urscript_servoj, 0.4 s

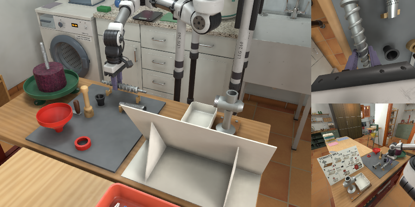R joints 106 100 -101 121 -86 76 -76, 520 -304 913, 0 0 -100, 100 -1 0, 30. Torso joints 685. Base. Camera 1400 291 1558, -74 -34 -58, -41 91 -1
servoj([1.8576, 1.7493, -1.7543, 2.1154, -1.5090, 1.3243, -1.3320])
rq_move(186)
set_torso([0.685])
set_base([0.000, 0.000, 0.0000])

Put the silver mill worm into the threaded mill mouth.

servoj([1.7376, 1.7872, -1.6733, 2.3145, -1.4733, 1.3510, -1.0123])
rq_move(254)
